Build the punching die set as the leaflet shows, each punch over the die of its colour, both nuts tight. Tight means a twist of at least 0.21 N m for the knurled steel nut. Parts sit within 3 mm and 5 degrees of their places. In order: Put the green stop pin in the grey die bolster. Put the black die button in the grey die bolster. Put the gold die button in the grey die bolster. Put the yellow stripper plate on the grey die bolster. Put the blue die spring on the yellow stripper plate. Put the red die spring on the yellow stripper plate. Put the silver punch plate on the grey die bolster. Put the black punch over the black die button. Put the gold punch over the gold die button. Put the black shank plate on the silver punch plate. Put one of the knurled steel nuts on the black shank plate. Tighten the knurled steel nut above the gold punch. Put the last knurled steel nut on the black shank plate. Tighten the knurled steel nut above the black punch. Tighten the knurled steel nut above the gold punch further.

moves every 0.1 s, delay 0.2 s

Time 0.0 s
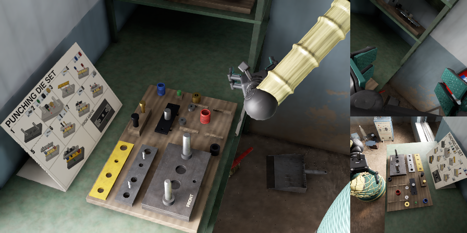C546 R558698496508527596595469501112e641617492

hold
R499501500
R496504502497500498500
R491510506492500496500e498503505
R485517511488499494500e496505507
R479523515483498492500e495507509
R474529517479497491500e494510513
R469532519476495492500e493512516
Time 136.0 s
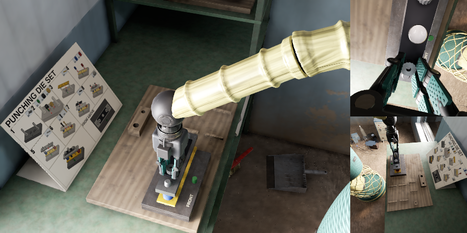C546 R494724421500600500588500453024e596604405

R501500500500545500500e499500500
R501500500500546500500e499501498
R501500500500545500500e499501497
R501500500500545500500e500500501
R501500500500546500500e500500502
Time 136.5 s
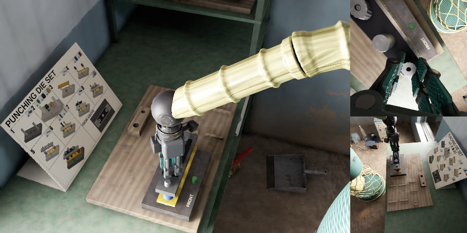C546 R494725421500600501522501402024e596604405

R501500500500546500500e500501499
R501500500500545500500e500500501
R501500500500545500500e500499502
R501500500500545500500e500500498
R501500500500545500500e500500502
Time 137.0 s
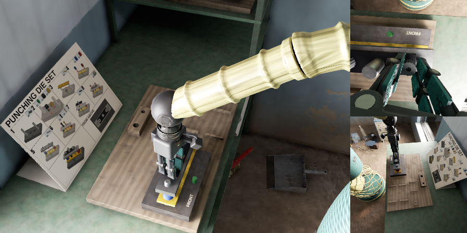C546 R494725421500600501440501420024e596604405

R501500500500546500500e501500502
R501500500500546500500e500500498
R501500499500545500500e500499501
R501500499500545500500e501499502
R501500500500545500500e501501498
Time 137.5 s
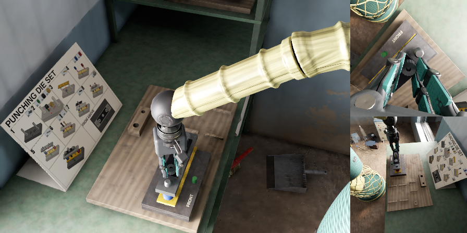C546 R494725421501600500400501493024e596604405

R500500499500545500500e501500502
R500500499500546500500e500499502
R500500500500545501500e500500497
R500500499500532501500e501500497
R500500499500513500500
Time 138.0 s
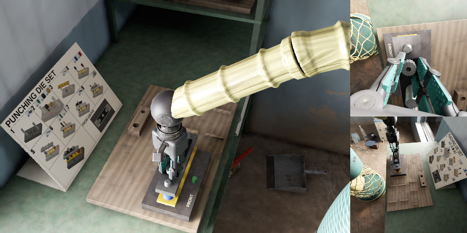C546 R494725421501600500430500571024e596604405

hold
hold
R500500500500498500510e501499508
R500500500500493500509e502497520
R500500500500481500500e502496535
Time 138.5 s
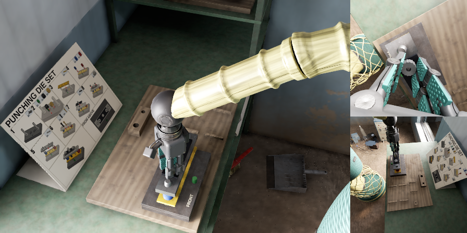C546 R494725421501600500453500588024e596604404

R500500500500470500500e502497542
R500500500500464500500
R500500500500456500500e501501546
R500500499500450500500
R500500500500447500500e498508556
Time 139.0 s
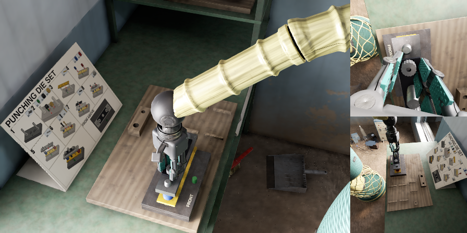C546 R494725421500600501422500562034e597603421

R500500500500446500500
R500500500500446499500
R500500500500447499500e493517552
R500500499500447500500
R500500500499446500500e492521549
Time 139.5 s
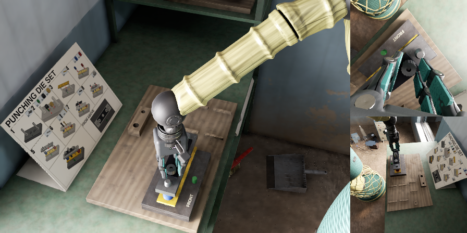C546 R494725421500600501405501468034e595607450

R500500500500446499500
R500501500500446499500e490526543
R500501499500447500500
R500500500500447500500e490528538
R500499499500446500500
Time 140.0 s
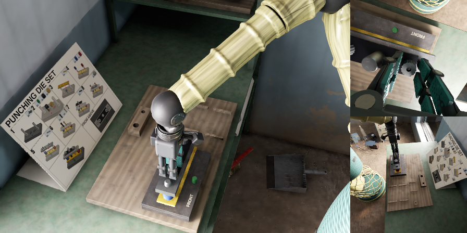C546 R494725421501600501478501402034e591619475

R500500499500446499500
R500500499500446499500e489528528
R500500500500446500500
R500501501500446500500e490528524
R500500500500446499500
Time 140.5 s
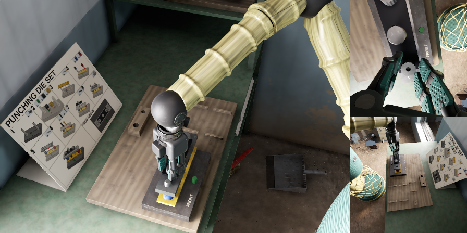C546 R494724421500600501572500431034e586634493

R500500499500447499500e489526518
R500500499500447500500
R500501500500446500500e490525515
R500500499500446500500
R499500499500446499500e490524512
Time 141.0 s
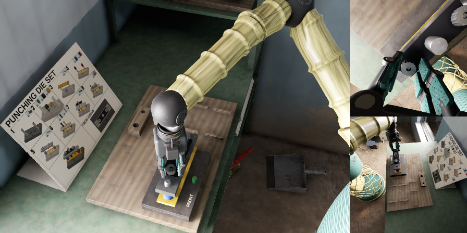C546 R494724421500600500597500525033e580648504

R500500500500446499500
R500501500500446500500e491523510
R500500499500446500500
R500500499500446500500e491521508
R500500500501450500480
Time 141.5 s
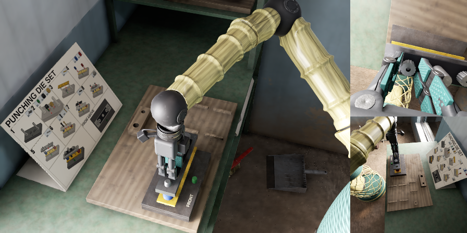C546 R494724421500600500528500596034e575661510

R500501501500471500500
R500500499500497500500e499504501
R500500500500524500500e502494497
R500500500500544500500
R500500500500554500500e508479492
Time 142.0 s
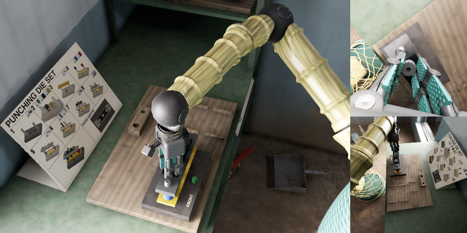C546 R494724421500600500465500594024e573668513

R500500500500555500500
R500500500500555500500e508479490
R500500499500554500500
R500500499500554500500e509477489
R500500499500554501500
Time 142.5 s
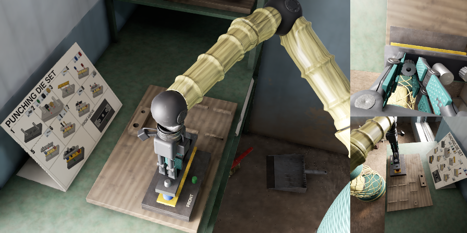C546 R494724421500600500556499583024e577657509

R500500499500554501500e509477487
R500500499500554500500
R500500499500554500500e510475482
R500500499500554501500
R500500499500554500500e510474479
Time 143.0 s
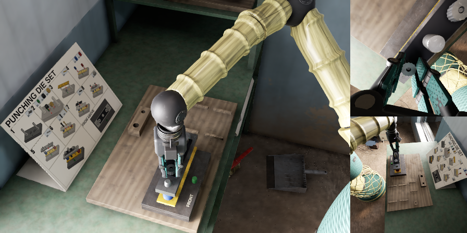C546 R494725421501600500600499496024e581645502

R500500499501554500500e509474477
R500500499501554500500
R500500499500554500500e510473471
R500500499501555500500
R500500499501554500500e509473465
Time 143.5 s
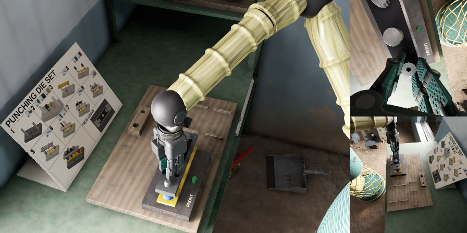C546 R494725421500600500548500413024e587630490

R500500499500554500500
R500500499500554500500e509475460
R500500499501554500500
R500500499501554500500e508478454
R500500499501554500500
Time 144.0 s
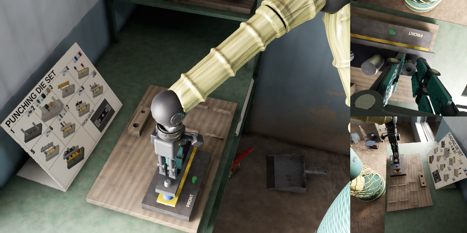C546 R494725421500600500450500414024e592616470

R500500500501554500500e506482449
R500500500501553500500
R500500500501554500500
R501500500501554500500e503491444
R501500500501554500500
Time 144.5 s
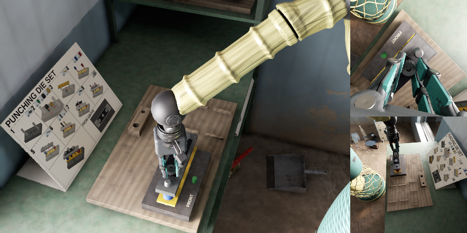C546 R494725421500600500400500498024e596606444

R501500500500554500500e500497443
R501500500501550500500
R500500500501531499500
hold
hold
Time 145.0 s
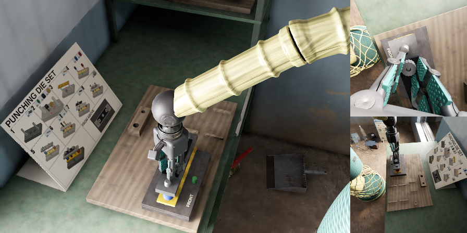C546 R494725421500600500445500584024e597603414

R501500500500500500500
hold
R501500500500499500510
R501500500500497500500e500500505
R500499500500492500500e500499511
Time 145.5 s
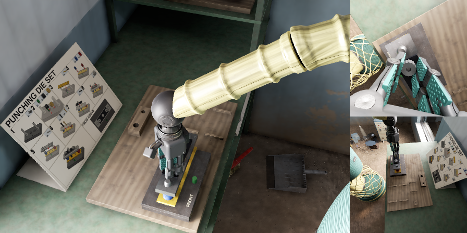C546 R494725421500600500454500589024e596603411

R500500500500474500500
R500501500501456500500e500500546
R500500500500448500500
R500499500500446499500
R500500499500446499500e497509555
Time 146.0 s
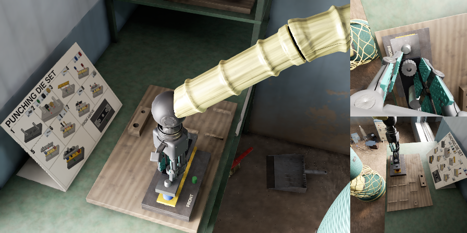C546 R494725421500600501424500565034e597603423

R499500499500446500500
R500500501500447500500e495515554
R500500500500446500500
R500500499500446499500
R500500499500446499500e491523548
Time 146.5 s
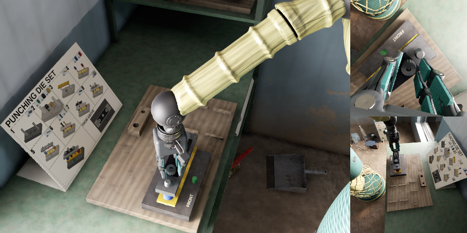C546 R494725421500600501405500468034e595608452

R500500499499446500500
R500501501499447500500
R500501500500447499500e489526538
R500500498500446499500
R499500500500446500500e489528533
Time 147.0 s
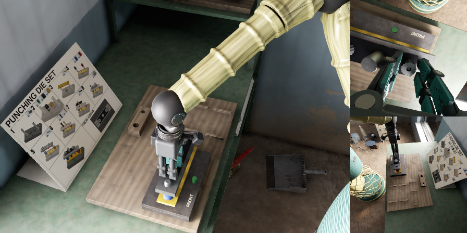C546 R494725421500600500478500402034e591620477

R500500500500446500500
R500500499500446500500e490528527
R500501499500447500500
R500501500500447499500e490527522
R500500500500446499500
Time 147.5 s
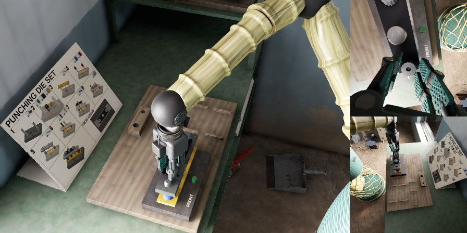C546 R494724421500600501572500431034e585635494

R500500499500446500500e490526519
R500500499500446500500
R500500500500446500500e490525515
R500500500500446500500
R500501500500446499500e491524512
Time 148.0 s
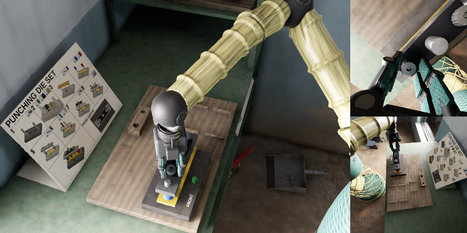C546 R494725421500600500597500525034e580649505

R500500499501446499500
R500500499500446500500e491523509
R500500499500446500500
R500501500500446500500e491522508
R500500500500450500479
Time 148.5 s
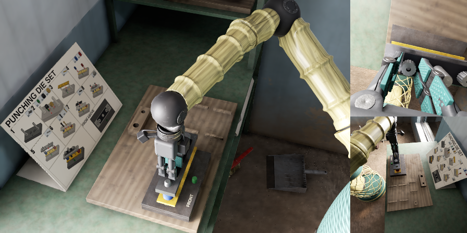C546 R494724421500600501528499596034e575661511

R500500500500471499500
R500500499500497500500
R500500500500524500500e502493497
R500500500500544500500
R500500500500553500500e507481493
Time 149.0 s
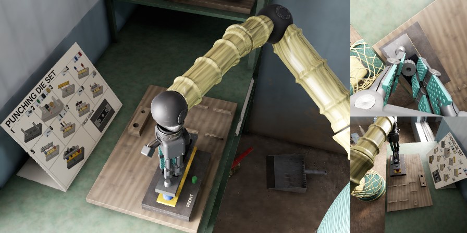C546 R494725421500600500465500594025e573668513

R500500500500555500500
R500500499500555500500e508479490
R500500499501555500500
R500500499500554500500e508478489
R500500499500554501500
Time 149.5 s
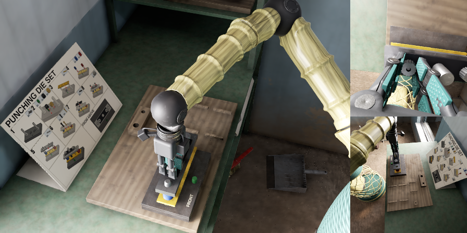C546 R494725421501600500555500583024e576658509

R500500499501554500500e509476486
R500500499501554500500
R500500499500554501500e510476484
R500500499500554501500
R500500499500554500500e509474479
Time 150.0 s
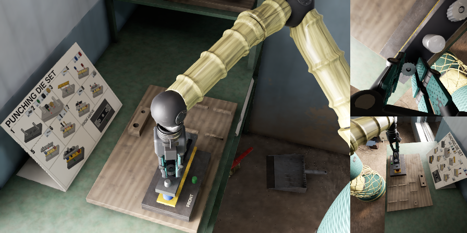C546 R494725421501600500600499496024e581645502

R500500499501554500500
R500500499501554500500e510474475
R500500499501554500500
R500500499500554500500e510473469
R500500499501554500500
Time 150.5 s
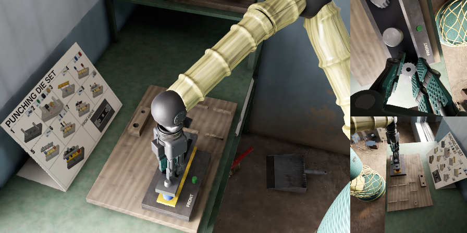C546 R494725421500600500548500412024e587631491

R500500499501554500500e509473464
R500500499501554500500
R500500499501554500500e509475457
R500500499501554500500
R500500500501553500500e508479452
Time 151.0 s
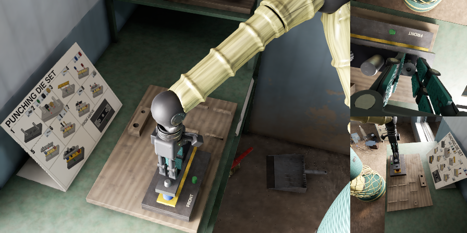C546 R494725421500600500450500414024e592617472

R500500500501554500500
R500500500501554500500e506483447
R501500500501554500500
R501500500501554500500e503489444
R501500500501554500500
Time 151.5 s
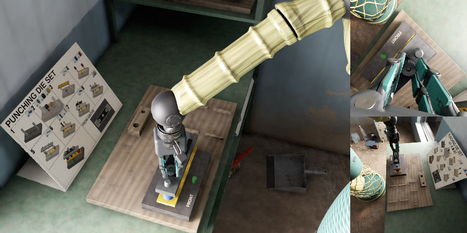C546 R494725421500600500400500498024e596606446

R501500500501553500500e500496443
R501500500501550499500
R501500500501531499500
hold
R501500500501501500500
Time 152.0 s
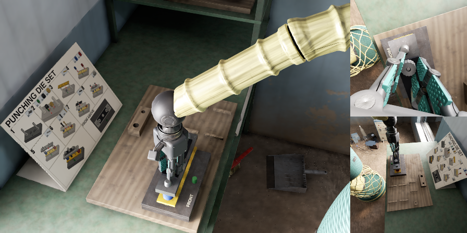C546 R494725421500600500445500584024e596603417

hold
R501500500501499500510
R501500500500497500509
R501500500500492500500
R500500500501474500500e501500527
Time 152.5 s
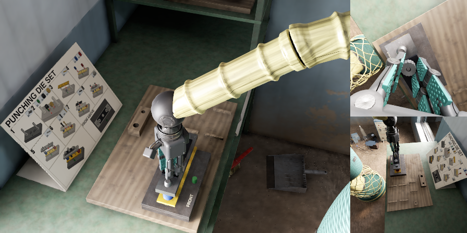C546 R494725421500600500454500589028e596603413

R500500499501455500500
R500500500500447499500
R500500500500446499500e497507558
R499500500500446500500
R500500500499446500500
